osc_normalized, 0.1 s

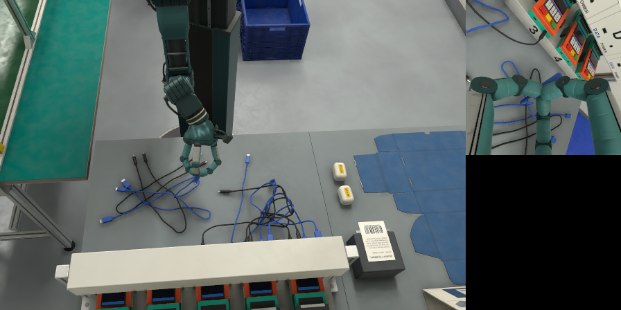R 394 199 159, 75 22 -63, 51 -79 34, 1, tips 0 -10 137, 4 3 134, -9 5 137. Base. Camera 838 427 1086, -50 -15 -85, -35 94 4

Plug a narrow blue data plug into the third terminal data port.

[0.039, 0.105, -0.063, -0.023, 0.025, 0.078, 1.00, 0.000, 0.000, 0.000, 0.000, 0.000, 0.000, -0.006, 0.003, 0.006, 0.000, 0.000, 0.000]
